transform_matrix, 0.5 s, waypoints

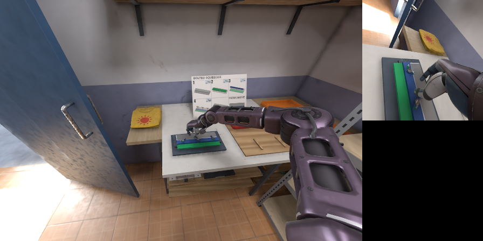R 586 -136 83, -1 -1 -100, 75 66 -1, 11, tips 13 23 104, 13 56 105, 5 37 62, -8 33 56, -18 33 50. Base. Camera 137 -14 552, 78 -11 -62, -14 -99 0
matrix: -0.664 0.747 -0.006 0.586 0.747 0.664 -0.006 -0.136 0.000 -0.009 -1.000 0.083; gripper: 0.011; thumb: 0.013 0.023 0.104; index: 0.013 0.056 0.105; middle: 0.005 0.037 0.062; ring: -0.008 0.033 0.056; little: -0.018 0.033 0.050
base: 0.000 0.000 0.000

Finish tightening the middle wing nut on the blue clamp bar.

matrix: -0.981 0.196 -0.004 0.585 0.196 0.981 0.000 -0.171 0.004 0.000 -1.000 0.078; thumb: 0.012 0.022 0.104; index: 0.012 0.056 0.105; ring: -0.009 0.033 0.056; little: -0.017 0.033 0.051
